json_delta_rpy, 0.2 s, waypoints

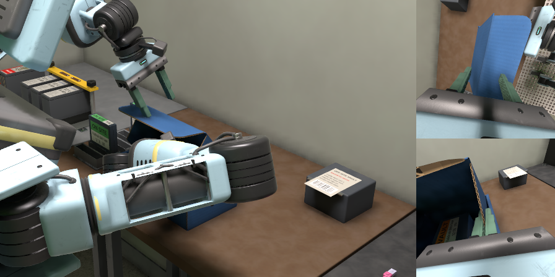R 531 -84 119, 94 -2 -34, -4 -100 -4, 2. L 517 42 250, 35 -19 -92, -94 -2 -35, 62. Base. Camera -198 -926 733, 60 67 -43, 75 -66 2

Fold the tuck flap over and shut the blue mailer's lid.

{"right": {"position": {"x": 0.4, "y": 0.1, "z": 1.1}, "rotation": {"roll": -0.2, "pitch": 0.5, "yaw": 0.0}, "grip": 0.04}, "left": {"position": {"x": -1.4, "y": -1.6, "z": -26.0}, "rotation": {"roll": -0.3, "pitch": 0.2, "yaw": 0.1}, "grip": 0.57}, "base": {"forward": 0.0, "left": -0.2, "turn_left": 0.0}}
